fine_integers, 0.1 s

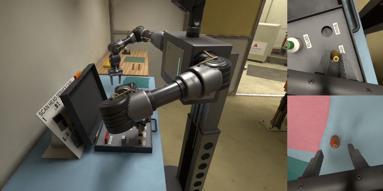R 388 -560 93, 0 0 -100, 95 30 0, 58. L 295 36 79, -23 -25 -94, -74 68 0, 23. Base. Camera 458 786 697, -20 -86 -47, -98 21 3
38805,-55956,9252,-18546,-25314,-22,5759,29520,3625,7915,11311,-25769,1993,2289,0,0,0

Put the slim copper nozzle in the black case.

38798,-55936,9266,-18547,-25317,-23,5759,29506,3816,7277,11315,-25766,1999,0,7,-1,2
